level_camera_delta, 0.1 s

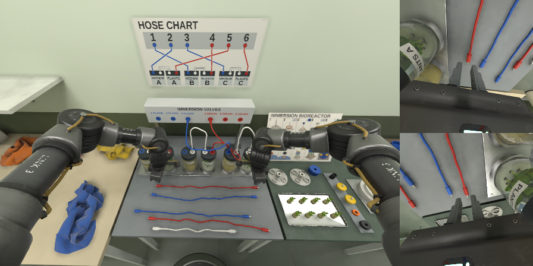R 282 698 362, 16 99 -1, 5 0 100, 21. L -210 703 376, -18 98 1, -10 0 -100, 21. Base. Head 0 45. Camera 783, 0 71 71, 100 0 0

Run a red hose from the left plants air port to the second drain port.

R500511502500499498500 L501512503500499500500 B500500500
